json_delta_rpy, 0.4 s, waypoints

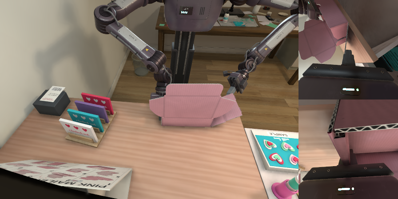R 533 -114 870, 52 4 -86, -5 100 2, 9. L 410 206 917, 75 -52 -40, -5 57 -82, 0. Base. Camera 1036 -110 1498, -70 -9 -71, -11 99 -2

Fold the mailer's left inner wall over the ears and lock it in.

{"right": {"position": {"x": -0.9, "y": -1.5, "z": -12.8}, "rotation": {"roll": -0.7, "pitch": -0.8, "yaw": 1.2}, "grip": 0.00}, "left": {"position": {"x": 12.6, "y": -48.1, "z": 38.6}, "rotation": {"roll": 4.5, "pitch": 3.7, "yaw": -4.5}}}
